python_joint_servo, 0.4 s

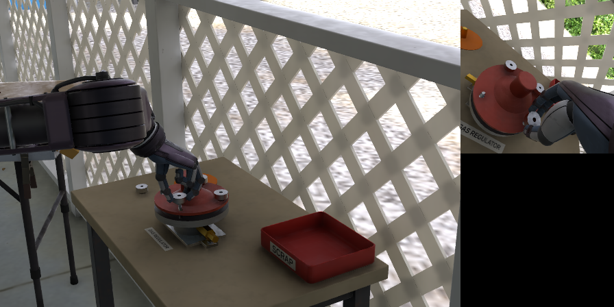R joints 121 68 -131 128 53 -72 93, 456 -281 100, 0 0 -100, 91 -42 0, 18, tips 13 23 104, 21 53 105, 6 55 105, -8 36 47, -19 35 43. Torso joints 626. Base. Camera -300 -1114 613, 68 64 -36, 67 -74 -3
arm.servo_j([2.108, 1.181, -2.288, 2.228, 0.918, -1.250, 1.620])
arm.gripper.move(0.018)
arm.move_thumb(0.013, 0.023, 0.104)
arm.move_index(0.021, 0.053, 0.105)
arm.move_middle(0.006, 0.055, 0.105)
arm.move_ring(-0.008, 0.036, 0.047)
arm.move_little(-0.019, 0.035, 0.043)
torso.move(0.626)
base.move(0.000, 0.000, 0.000)

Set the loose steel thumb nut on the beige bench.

arm.servo_j([2.145, 1.229, -2.283, 2.264, 0.937, -1.263, 1.565])
arm.gripper.move(0.004)
arm.move_thumb(0.014, 0.035, 0.101)
arm.move_index(0.019, 0.046, 0.104)
arm.move_middle(0.005, 0.049, 0.103)
arm.move_ring(-0.008, 0.035, 0.047)
arm.move_little(-0.018, 0.035, 0.043)
